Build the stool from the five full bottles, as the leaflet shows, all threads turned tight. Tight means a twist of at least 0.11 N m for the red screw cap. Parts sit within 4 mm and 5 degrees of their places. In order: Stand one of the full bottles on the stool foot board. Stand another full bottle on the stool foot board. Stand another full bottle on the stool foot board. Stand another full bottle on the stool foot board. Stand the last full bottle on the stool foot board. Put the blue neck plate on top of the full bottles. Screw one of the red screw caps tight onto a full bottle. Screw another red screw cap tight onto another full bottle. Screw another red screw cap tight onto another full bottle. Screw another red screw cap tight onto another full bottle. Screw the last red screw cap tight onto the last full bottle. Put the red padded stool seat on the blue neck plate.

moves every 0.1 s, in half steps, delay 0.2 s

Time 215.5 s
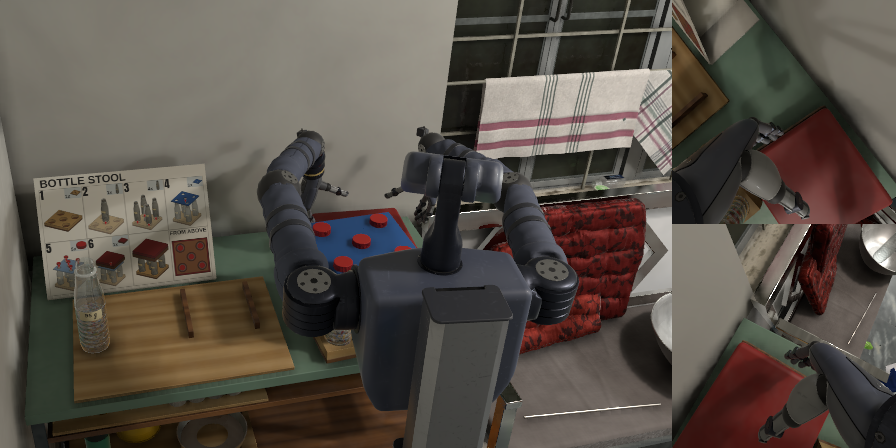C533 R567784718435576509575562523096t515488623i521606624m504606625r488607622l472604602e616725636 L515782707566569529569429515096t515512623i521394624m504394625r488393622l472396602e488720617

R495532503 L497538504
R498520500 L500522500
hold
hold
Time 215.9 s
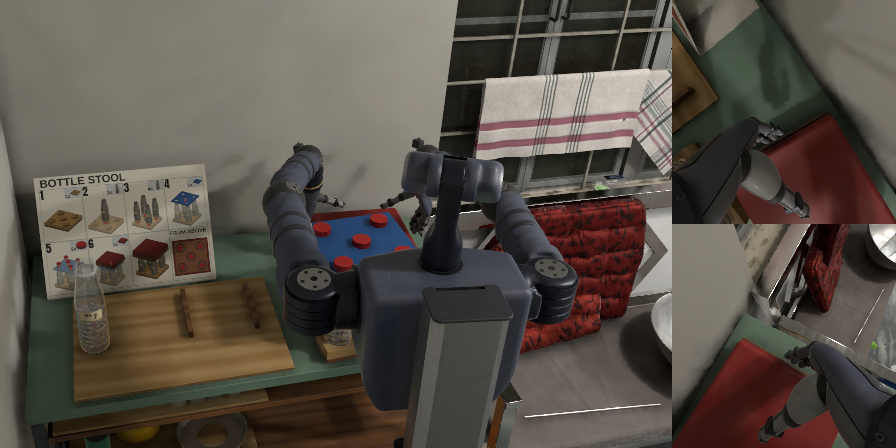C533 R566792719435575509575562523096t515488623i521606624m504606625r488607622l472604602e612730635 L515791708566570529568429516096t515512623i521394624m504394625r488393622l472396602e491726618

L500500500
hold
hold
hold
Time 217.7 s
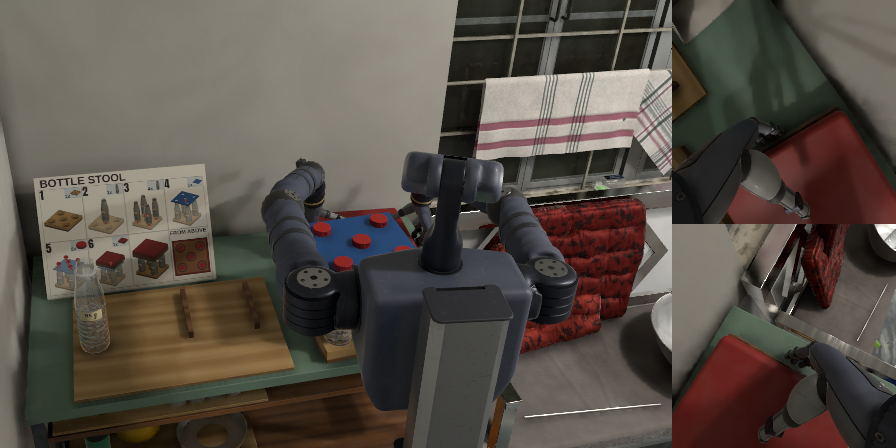C533 R566802716435575510575562522096t515488623i521606624m504606625r488607622l472604602e616732636 L517801707566570529569429515096t515512623i521394624m504393625r488393622l472396602e490731618

R479500494 L526500505m500502500
R477500494500500502500 L526500505
R479496494i500497501m500495501r500496501 L524496502i500504501m500507501r500505501
R483490495m500493502 L522490502i500506502m500509502r500507502
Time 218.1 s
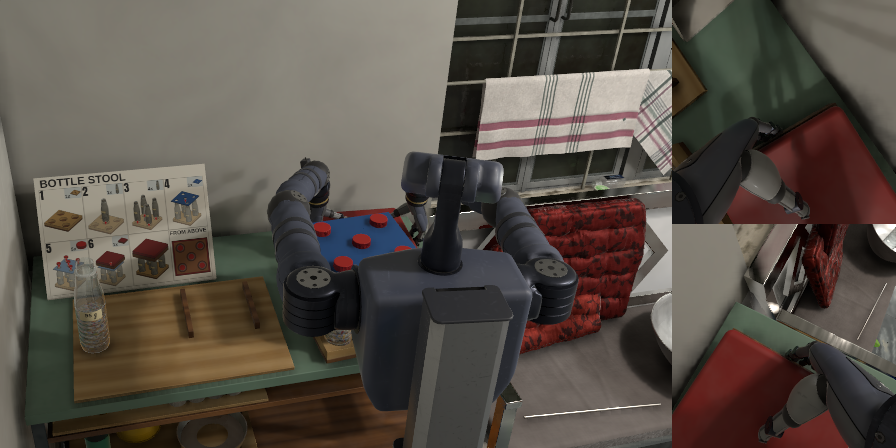C533 R564801716436576511577561522096t515488623i521609623m504612624r488611620l472604602e613733636 L519800707564571529570430515096t515512623i521390623m504387623r488388620l472396602e494731619

R485476495i500494502m500490502r500492502 L518476503m500511503r500508502
R483462495i500493503m500488503r500491503 L516462501503500494500i499508503m499512503r500509503
R483454493i500492503m499487503r500490503 L516456499i499509503m499513503r499510503
R483458491i500491503m499486503r500489503 L518456499i499509503m499514503r499511503
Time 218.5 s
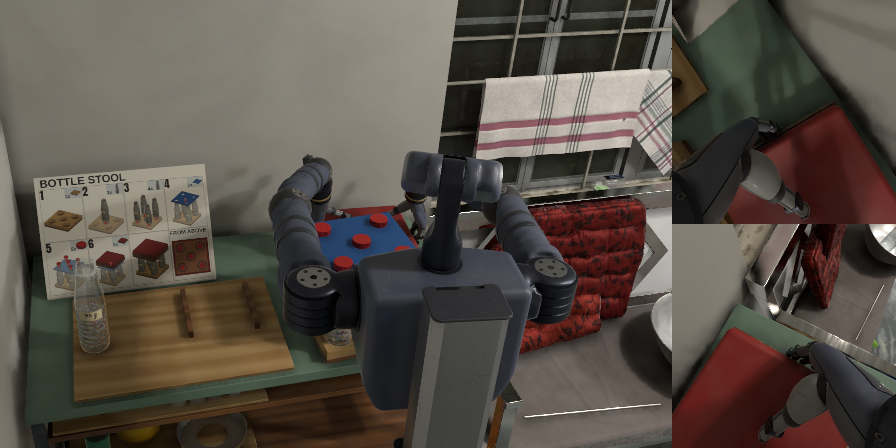C533 R564798716437577511577560522096t515488623i521610622m504613624r488612620l472604602e614730636 L520797708564571529570431515096t515512623i521390622m504388623r488389620l472396602e493729619

R481472492i500491503m499485503r499488503 L518472499i500509503m500515503
Ri500490503m500485502r499488503 Li500509503m500515503r500511503
Rm500484502r500488503 L520496502i500509503m500515503r500511503
Ri500491503r500488503 Li500510503m500516503r500511503
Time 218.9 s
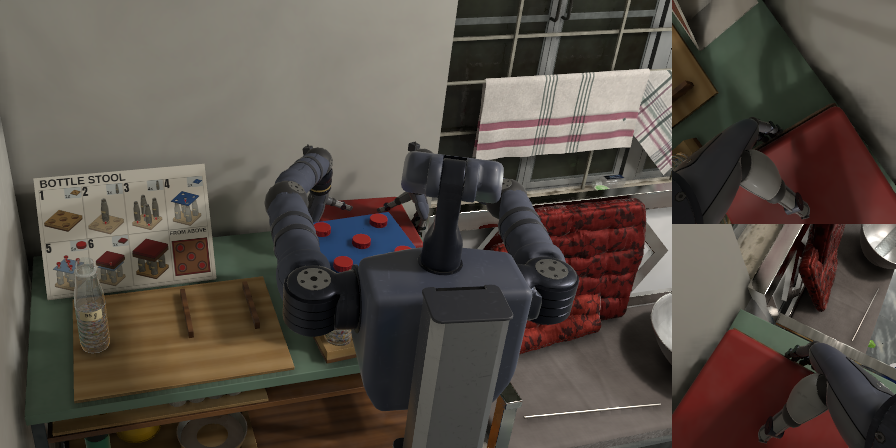C533 R564792716437577511577560522096t515488623i521608623m504610624r487610620l472604602e615727636 L519791707563572529571431515096t515512623i521392623m504390624r487391621l472396602e492725619

Ri500491503m500484503r500488503 Lm500516503r500511503
Lm500516503r500511503
Ri500490503m500483503r500487504 Lm500516503r500511503
R477496492 Li500509502m500516502
Li500510502m500517502
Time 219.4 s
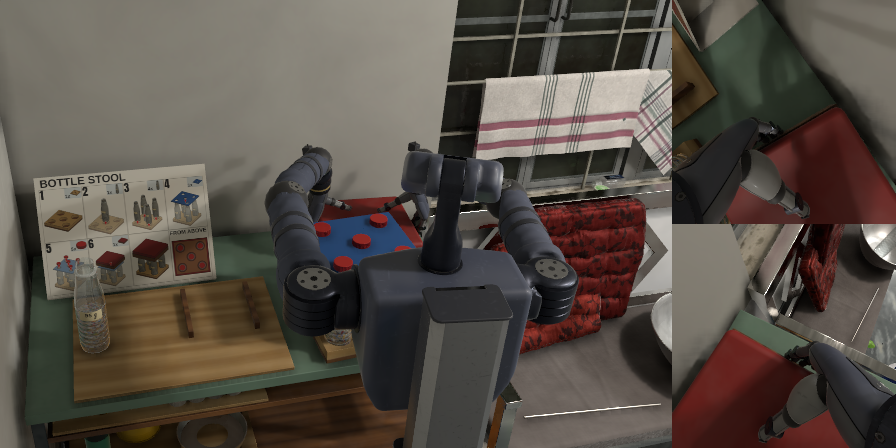C533 R564792716438577511577559522096t515488623i521606624m504609625r488608621l472604602e615727636 L519791707563572529571431515096t515512623i521394624m504392625r487393621l472396602e492725619

Rm499483502 Li499510503
Li499511503
Rr500488503 Li499512503r500510502
Li499513503m499516502
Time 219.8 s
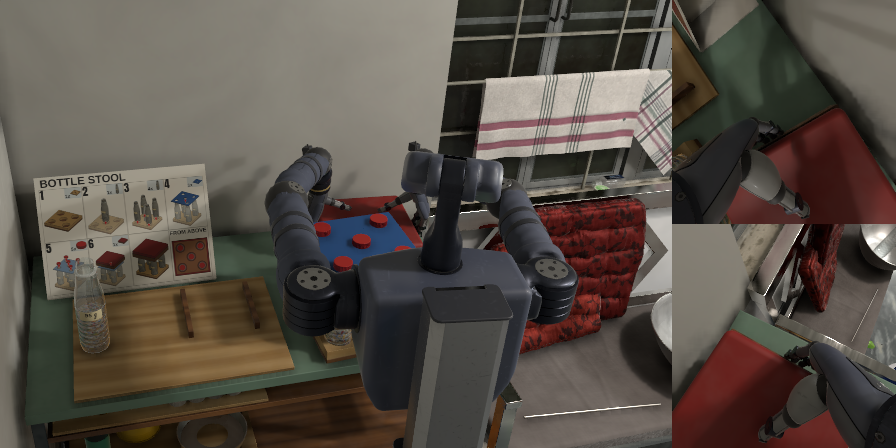C533 R565792716438577511578559522096t515488623i521605624m504608625r488607622l472604602e615727636 L519791707563572529571432515096t515512623i521395624m504393625r488393622l472396602e492725619

Rm500483502 Lm499516502
R473484491i500491502r500488502 L526482501
R473464491i499490502m500482502e492478501 L527462499
R474436489499496508500r500488502 L527436495501498492500r500508502
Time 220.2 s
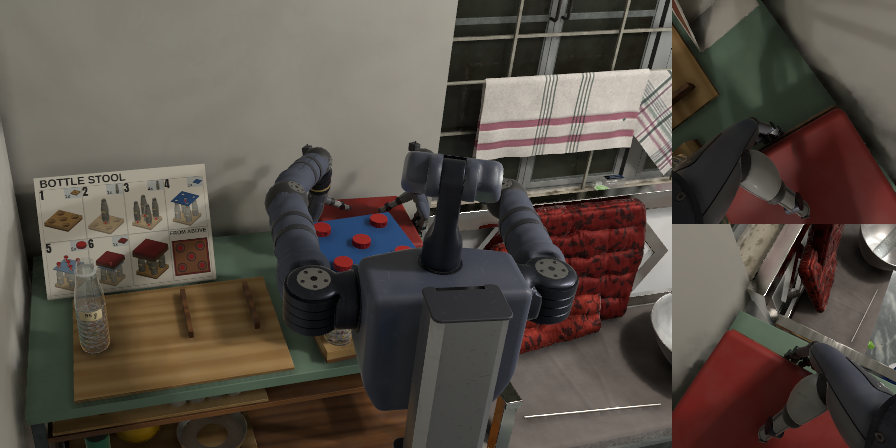C533 R565792716438578511578559522096t515488623i521605624m504608625r488607622l472604602e615727636 L519791707563572529571432516096t515512623i521397625m504394625r488394622l472396602e492725619

R472412485499494508500i499490503 L526414491
R473400483i500489503 L527400489502498490500
R473400481499496508500i500487503 L527398487i500512503r500508502
R471400480499494508500 L527398487502500490500r500507502
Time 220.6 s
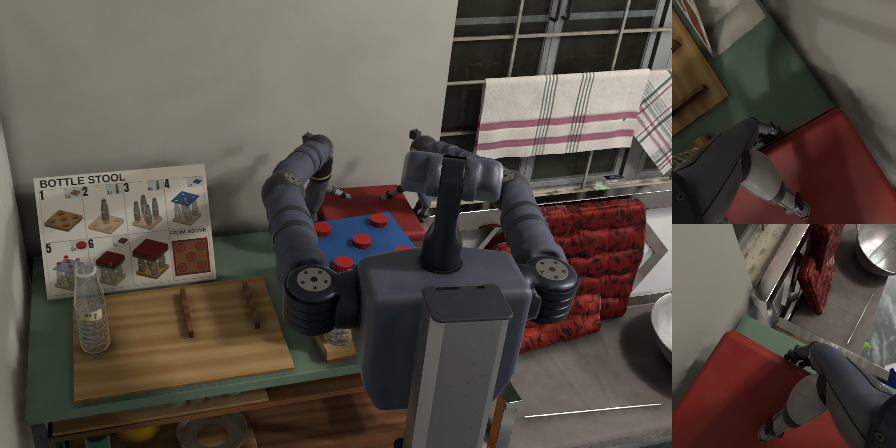C533 R565778716438578510577559523096t515488623i521604625m504606625r487606622l472604602e617717635 L518777706562573530571432517096t515512623i521396625m504394625r487394622l472396602e488715617

R471400480e490452490 L527398487502498490500e503448486
R471400478497494507500r500490502e484452487 L527398487e509448485
R472400476m499484501r500491502e478460488 L525398484501500492500
R469404468498494510500e492456486 L525404476503498493500r500507501
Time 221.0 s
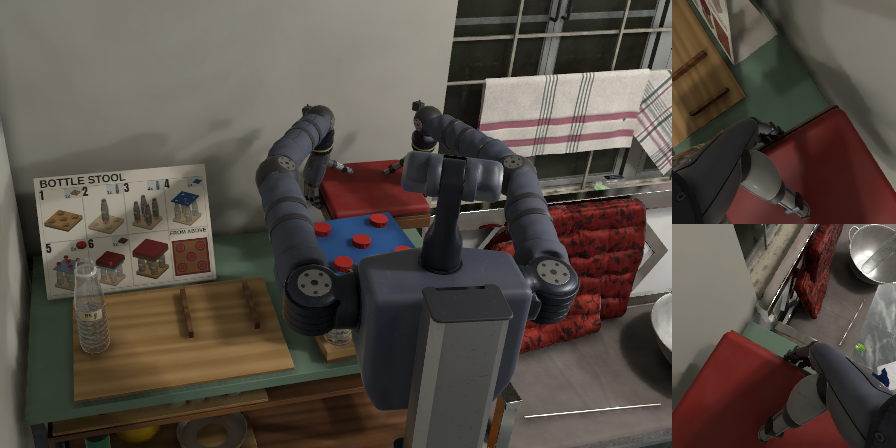C533 R564757714438578509577559524096t515488623i521603625m504606625r488605622l472604602e616707633 L518756703562572531570432519096t515512623i521396625m504393625r487394622l472396602e488704614

R468412453498494510500 L524412460
R468432431499494508500r500492502 L522430439502500490500
R466458408499494508500m500485501 L519456418502500490500
R464478396497494507500 L518478406502498490500e420458436
